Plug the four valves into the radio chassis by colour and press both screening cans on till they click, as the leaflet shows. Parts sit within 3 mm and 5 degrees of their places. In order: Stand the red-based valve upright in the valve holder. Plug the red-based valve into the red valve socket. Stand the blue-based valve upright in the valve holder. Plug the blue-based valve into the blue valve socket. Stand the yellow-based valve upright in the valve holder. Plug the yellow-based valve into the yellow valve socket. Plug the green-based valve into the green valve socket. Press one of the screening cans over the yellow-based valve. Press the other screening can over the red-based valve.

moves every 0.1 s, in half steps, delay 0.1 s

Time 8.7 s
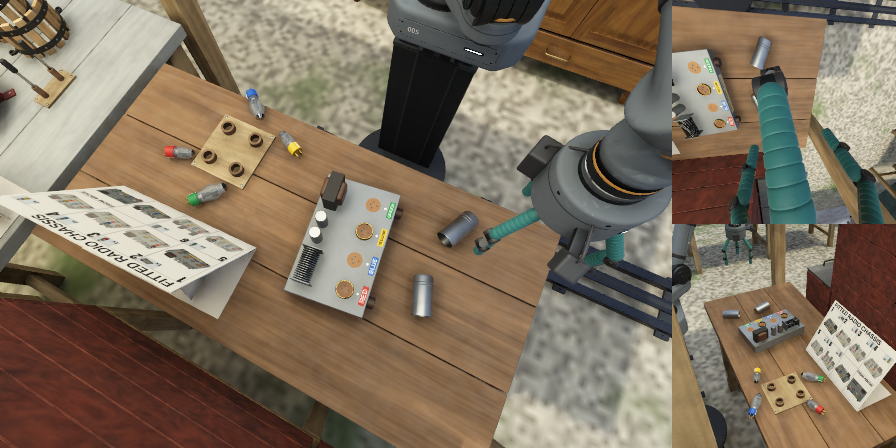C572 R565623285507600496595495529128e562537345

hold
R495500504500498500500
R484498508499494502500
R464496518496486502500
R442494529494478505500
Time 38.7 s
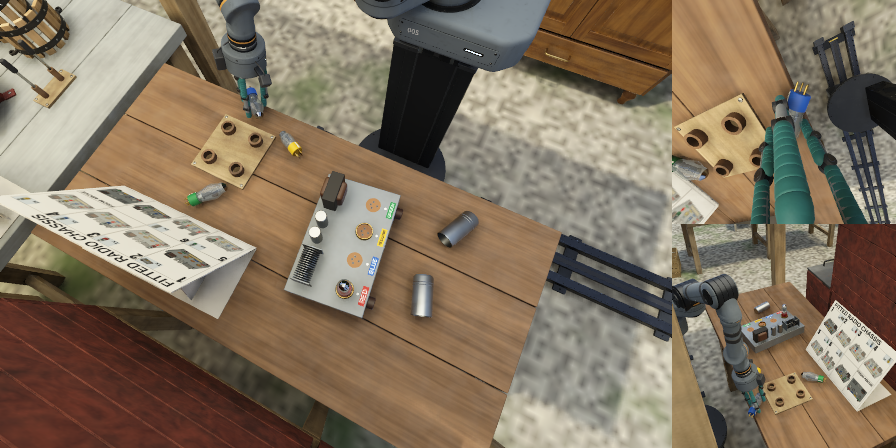C572 R432697406483598491517512598052e454567410

R500456493480506507500
R500454487468508508500
R502460481456510509500
R504464472446512509500
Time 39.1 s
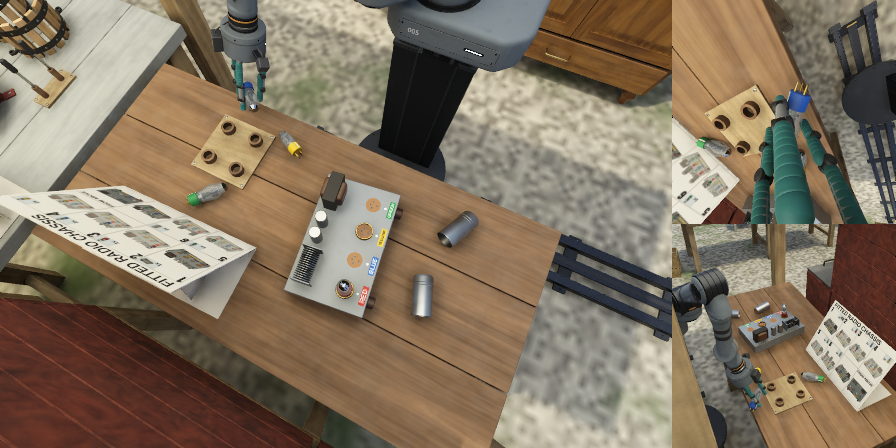C572 R431687404476594476521529593052e456559417

R503464467441512505500
R504466462440510499500
R504470462441510495500
R501474463440508492500
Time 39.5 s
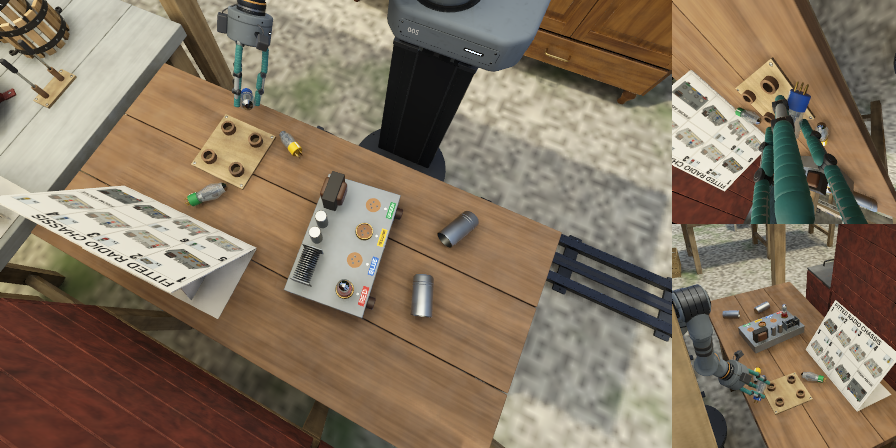C572 R432679395471573439529568567052e453566440

R502476461439506491500
R503478460440504489500
R504480458441502485500
R503486460442500483500
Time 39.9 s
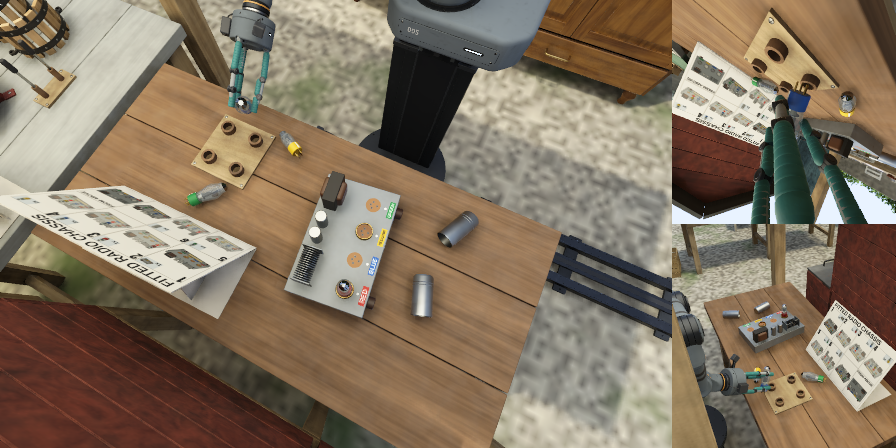C572 R432675388473548416537585537052e449578449

R502496461445500483500
R503508467451500482500
R504518475463500486500
R502524484475500491500
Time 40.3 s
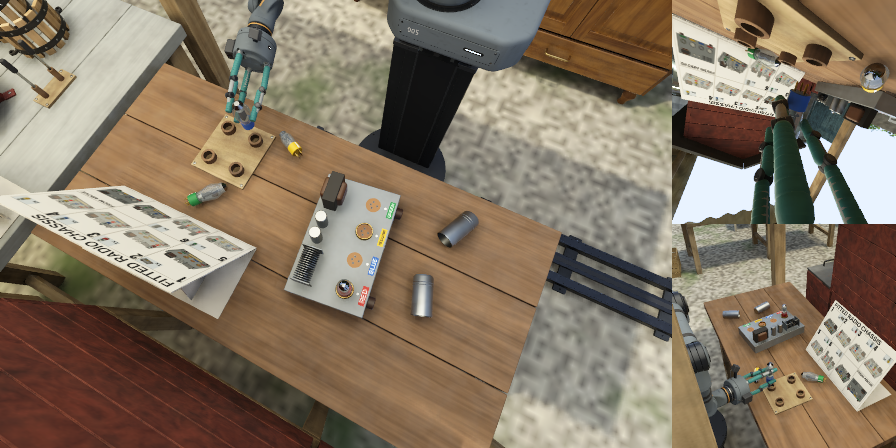C572 R433676380479513403549587501052e446607451

R502522491486500495500
R501516496
hold
hold
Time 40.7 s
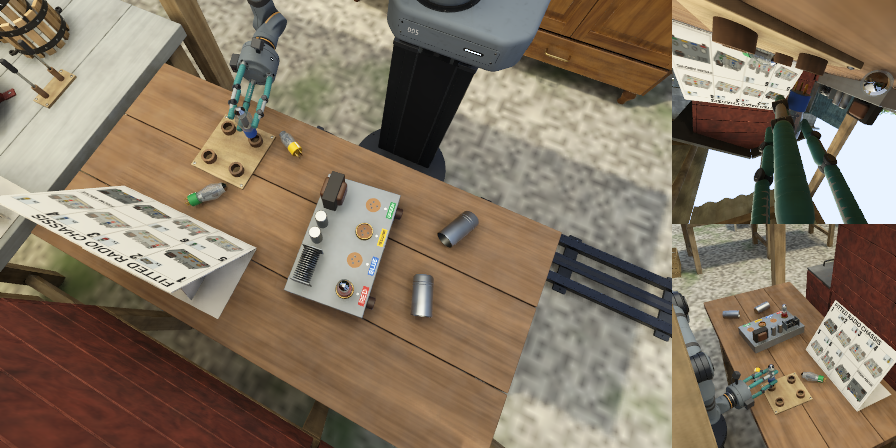C572 R433679378479507403551586496052e447614450

R500502500
hold
hold
hold
R502504501
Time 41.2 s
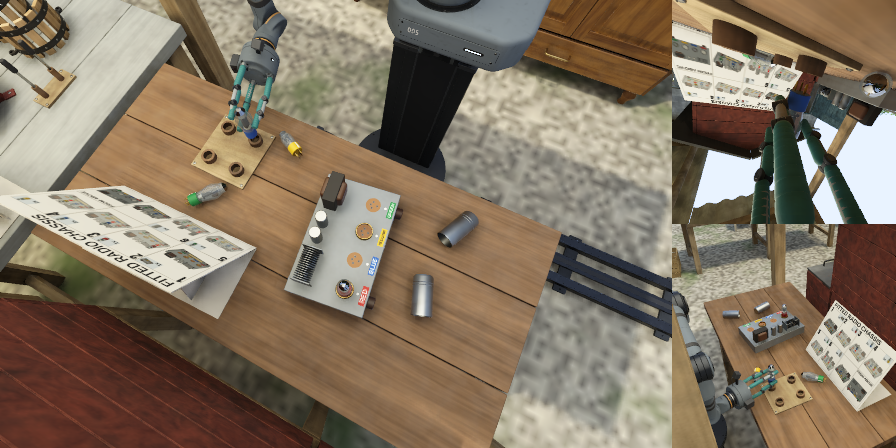C572 R433679378479508403551586496052e447614450

R503510502
R502516504500500503500
R500518503
R502520501
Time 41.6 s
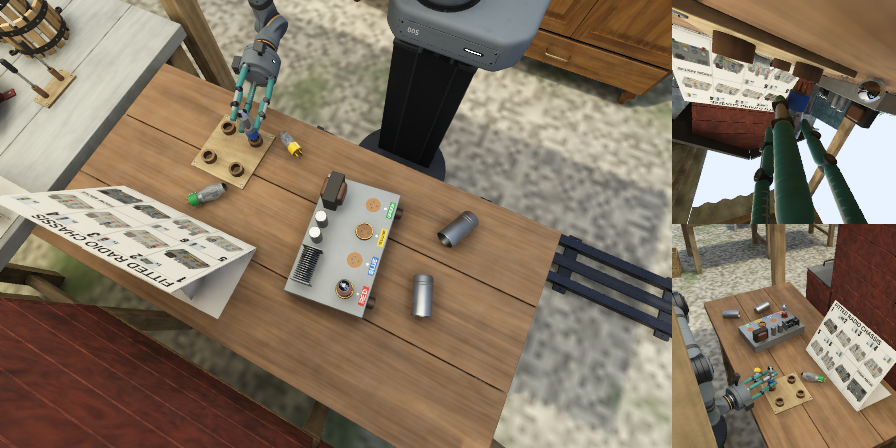C572 R433682379479507403550587496052e448616450

R500520500
R500518500
R499512502
R499506502
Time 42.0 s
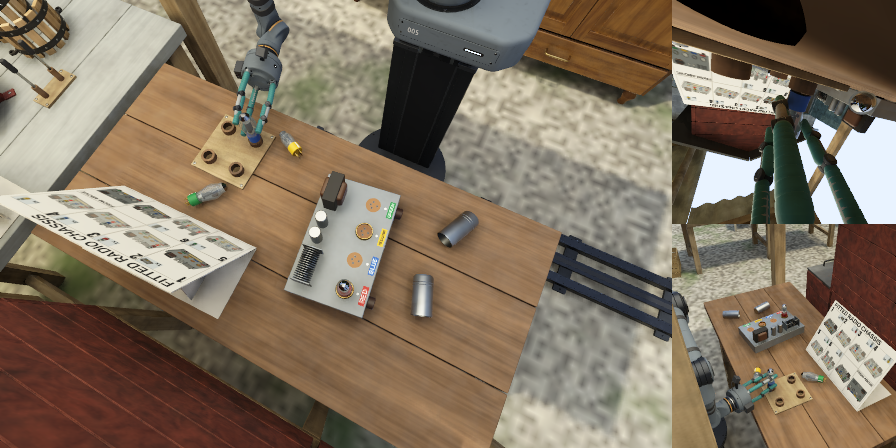C572 R433686379479507403550587496052e449621450

hold
hold
R500502500500500500515
hold
hold
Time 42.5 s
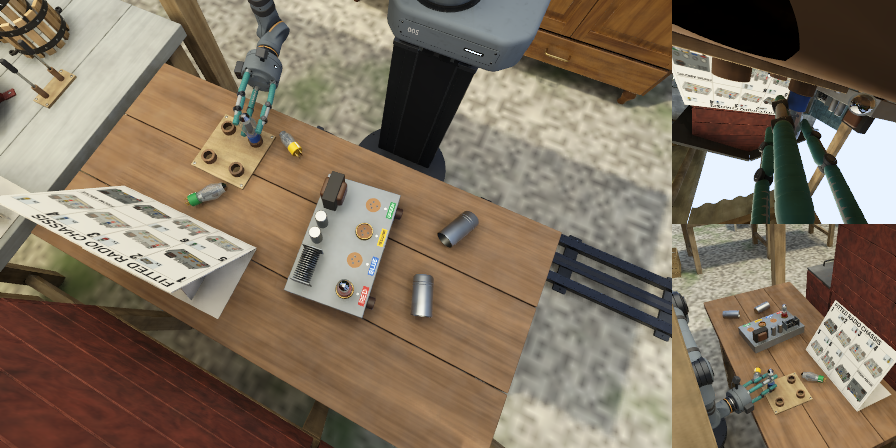C572 R433686379479507403550587496056e449622450

hold
hold
hold
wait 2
R501496506
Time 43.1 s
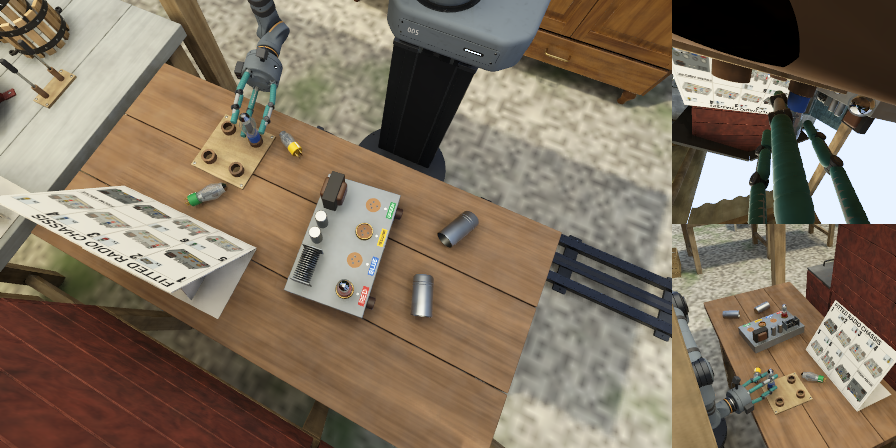C572 R433686379479507403550587496067e449621450

R503492512
R506488525502502497500
R507482533506504492500
R506476535512506484500
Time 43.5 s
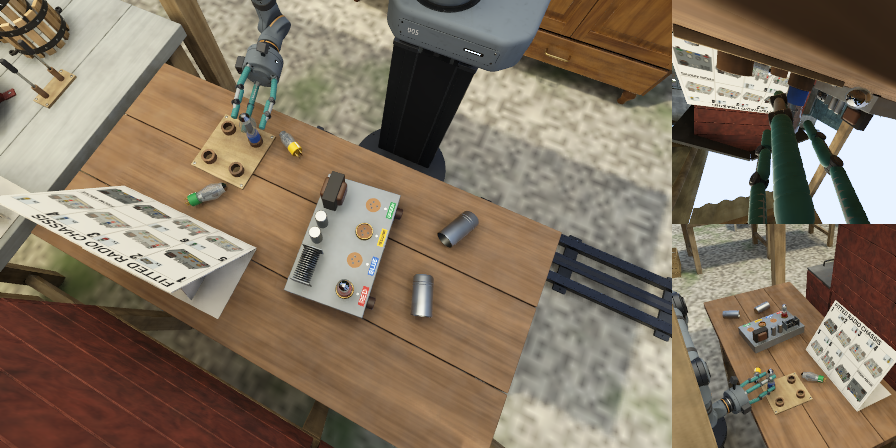C572 R434684384477510403552585497067e449617455

R506474532521508476500
R505474524530512468500
R503472515538516461491
R504472508542518459500
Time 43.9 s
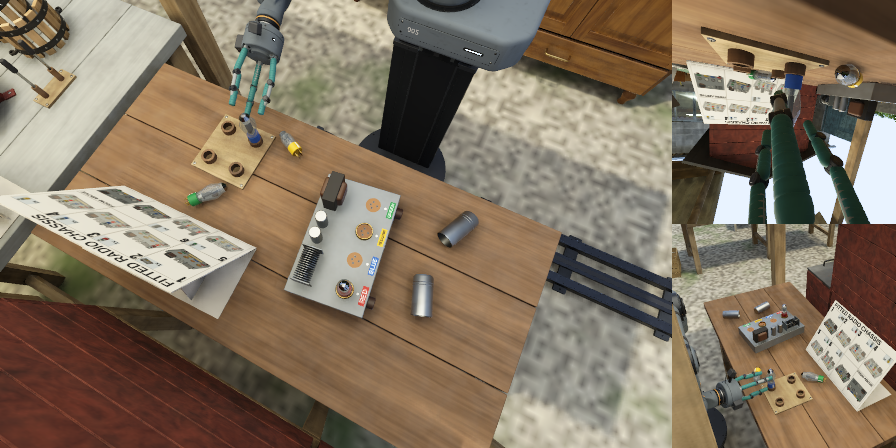C572 R435678390473536411571570507065e449592458

R504472505543520460500
R502472504542524464500
R502474501543524470500
R500478497542526474500
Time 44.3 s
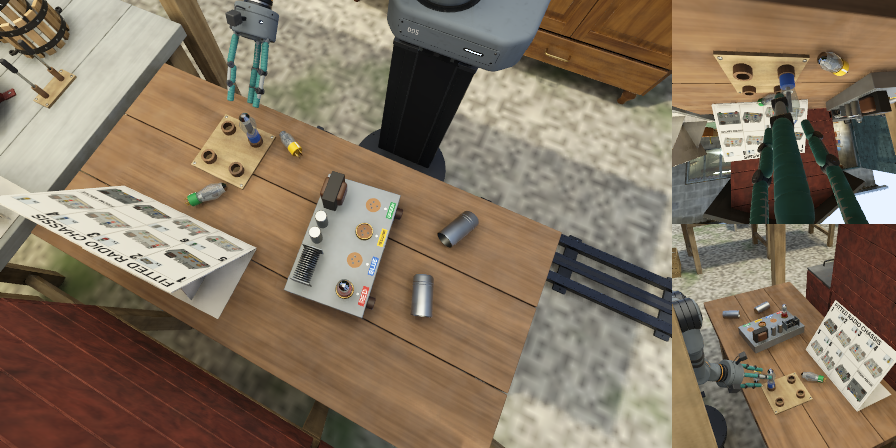C572 R436672391473569433588545511058e455561440

R498478496539528479500
R495480496535530484500
R495480496535532487500
R495478494536538490500
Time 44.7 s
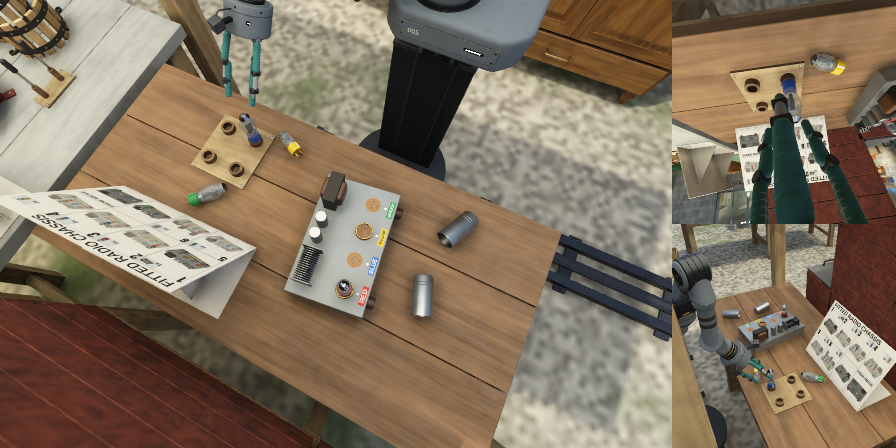C572 R436668391472586457595532502058e464547423

R493474490536544490500
R494474485531546489500
R492474484524548491500
R491474478516550492500
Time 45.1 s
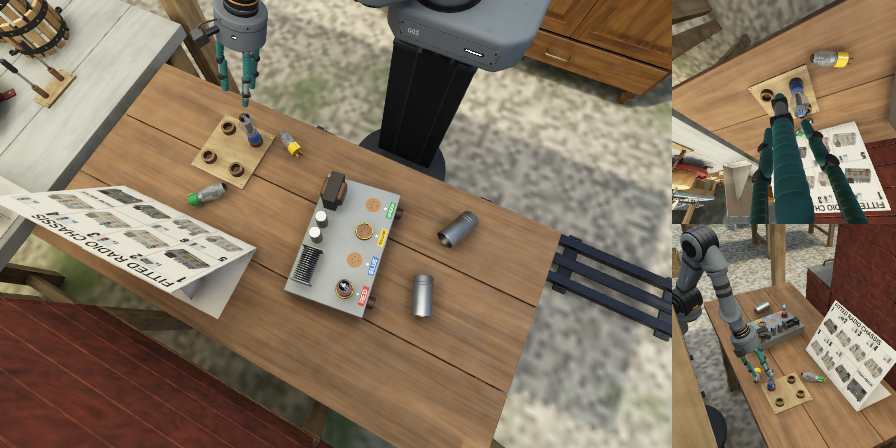C572 R436662389471595491593526475058e480537398

R492476471510556490500e527498432
R492482464504562485500e512508439
R495494461496566482500e490516454
R495510464491566478500
